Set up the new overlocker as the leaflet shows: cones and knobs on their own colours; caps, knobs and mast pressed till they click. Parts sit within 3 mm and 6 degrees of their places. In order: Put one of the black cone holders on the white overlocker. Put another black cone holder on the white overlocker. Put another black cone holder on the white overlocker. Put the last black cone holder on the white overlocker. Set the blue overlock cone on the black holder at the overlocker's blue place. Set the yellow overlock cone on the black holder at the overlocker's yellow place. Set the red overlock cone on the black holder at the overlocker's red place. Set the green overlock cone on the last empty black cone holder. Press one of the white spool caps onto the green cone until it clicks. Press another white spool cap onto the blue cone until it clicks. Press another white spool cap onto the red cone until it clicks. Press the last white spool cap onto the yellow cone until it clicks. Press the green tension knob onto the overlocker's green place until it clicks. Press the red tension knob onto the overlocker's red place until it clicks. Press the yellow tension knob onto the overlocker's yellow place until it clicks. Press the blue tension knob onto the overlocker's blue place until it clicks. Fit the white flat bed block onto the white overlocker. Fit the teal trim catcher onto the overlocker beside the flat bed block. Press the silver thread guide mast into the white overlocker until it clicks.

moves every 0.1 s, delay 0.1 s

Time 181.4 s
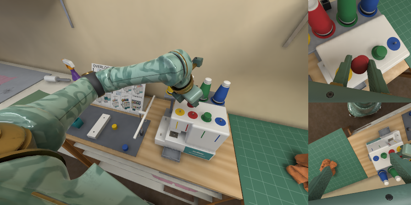C544 R557504273500600500413500549110e594479218 L537582334550582528549500413030e444562336 E530545

L506514497
L502507499
hold
hold
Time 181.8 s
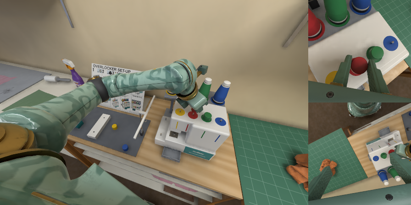C544 R557504273500600500413500549110e594479218 L541587332551582526546500411030e446566334 E530545

L499505500
L499511500
L499512500500500499500
L499511499e497512495
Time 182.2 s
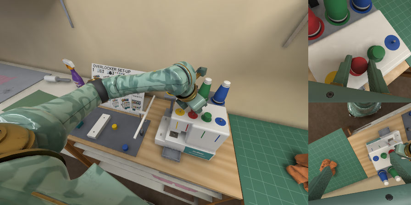C544 R557504273500600500413500549110e594480218 L540589333551582526546500411030e445568334 E530545

L500509500
L500507500
L500505500
hold
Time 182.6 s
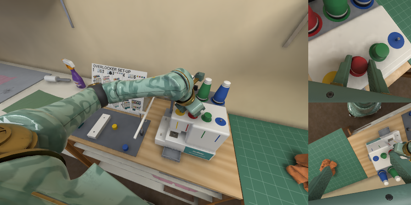C544 R557504273500600500413500549110e594480218 L540593333552581526546499411030e444572332 E530545

hold
hold
L500502499
L500506499
L500508500
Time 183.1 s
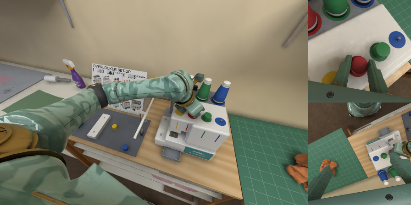C544 R557504273500600500413500549110e594480218 L540594333552581526546499411030e444572332 E530545

L500509500
L500510500
hold
L500506500
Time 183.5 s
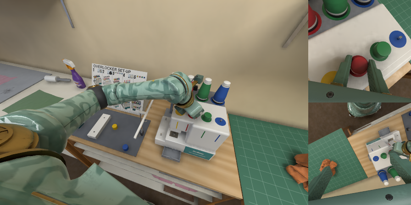C544 R558504273500600500413500549110e595480219 L540595333553581527546500411030e444573332 E530545

L500503500
L500499500
L500497500
L500496500
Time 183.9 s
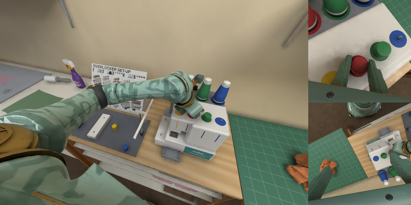C544 R557504273500600500413500549110e594480218 L540595333552581526546500411030e444572332 E530545

hold
hold
L500496500500500499514
hold
hold
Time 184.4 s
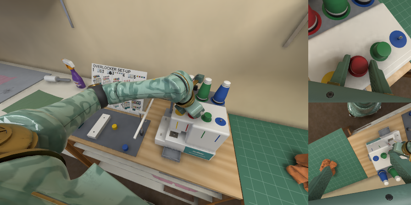C544 R557504273500600500413500549110e594480218 L540594333552581526546500411044e444572332 E530545

hold
L496494499500498500500
L490482499500495501500
L478477501499491501500
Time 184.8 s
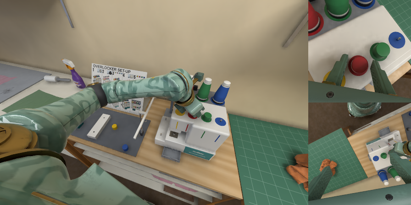C544 R557504273500600500413500549110e594480218 L539592333551581527548500412044e444571332 E530545

L462481506499486501500
L450489511500484501500
L446497514499485501500
L446503517499485501500
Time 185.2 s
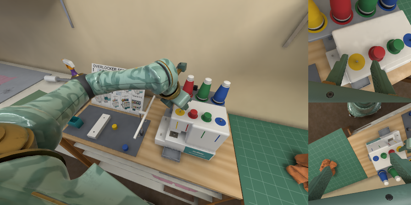C544 R557504273500600500413500549110e594480218 L522585336544582537564499423044e434563335 E530545

L446508519499485502500
L447512520499485502500e454496484
L448514521499485502500e456498480
L449517521499484501500e458493478
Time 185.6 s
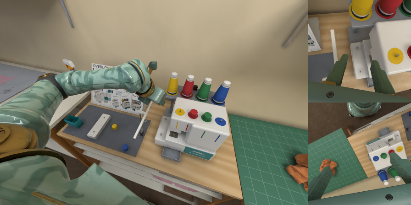C544 R557504273500600500413500549110e594479218 L499589345534583544580499440044e412560330 E530545

L449520520499484501500
L450522516499485501500
L450523513499485501500
L450526510499485501500
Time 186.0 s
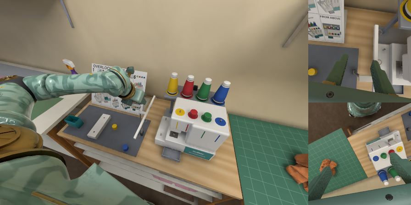C544 R558504273500600500413500549110e595480218 L477598353522584549592499460044e394556319 E530545

L452529507499485501500
L454531504499485501500
L455534502499486501500
L458537501499486501500
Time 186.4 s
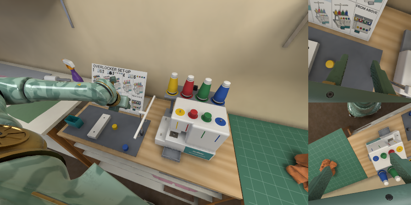C544 R558504273500600500413500549110e595480218 L456612356510585552598500482044e383549310 E530545

L461540501499485500500
L466543501499485500500
L470546500499485501500
L478543500499486501500
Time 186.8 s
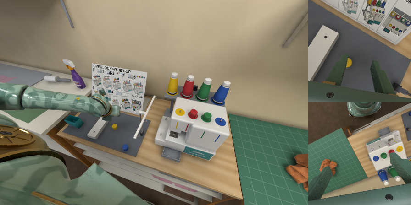C544 R558504273500600500413500549110e595480218 L439630357498586551600500504044e380548306 E530545

L487536500499488500500
L494524499500492500500
L498510499
hold
